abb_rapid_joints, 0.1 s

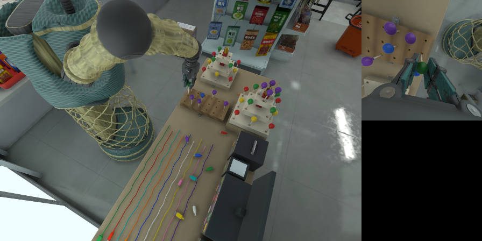R joints 142 32 32 126 -62 -50 3, 582 -161 959, 0 1 -100, -85 53 0, 23. Torso joints 602. Base. Camera 456 -845 1704, 6 51 -86, 100 -9 2
MoveAbsJ [141.6,32.2,32.2,126.4,-62.4,-50.2,3.4], vmax, fine, tool0;
g_MoveTo 23.4;
Set_torso [602.0];
Set_base [0.0,0.0,0.0];

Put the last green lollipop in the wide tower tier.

MoveAbsJ [143.7,32.8,34.5,123.9,-58.0,-55.1,1.6], vmax, fine, tool0;
g_MoveTo 19.7;
Set_base [-0.1,0.0,0.0];
